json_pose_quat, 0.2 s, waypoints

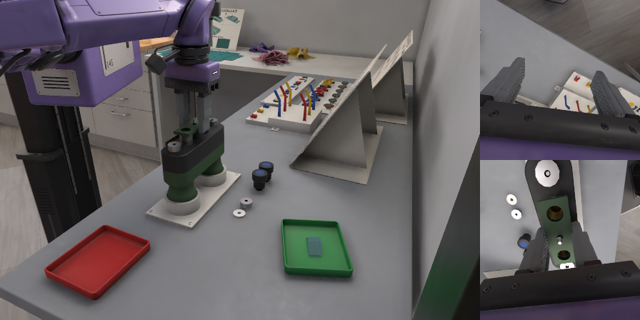R 394 -277 1019, -1 0 -100, -95 32 1, 34. L 345 98 1114, 0 0 -100, 0 100 0, 94. Base. Camera 546 -909 1269, -8 89 -46, 99 10 2
{"right": {"position": [0.394, -0.277, 1.019], "rotation": [0.002, 0.585, -0.811, -0.002], "gripper": 0.034}, "left": {"position": [0.345, 0.098, 1.114], "rotation": [0.000, 0.000, -1.000, 0.000], "gripper": 0.094}, "base": [0.000, 0.000, 0.000]}

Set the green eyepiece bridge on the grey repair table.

{"right": {"position": [0.394, -0.278, 1.048], "rotation": [0.001, 0.588, -0.809, -0.001], "gripper": 0.028}, "base": [0.000, 0.000, -0.001]}
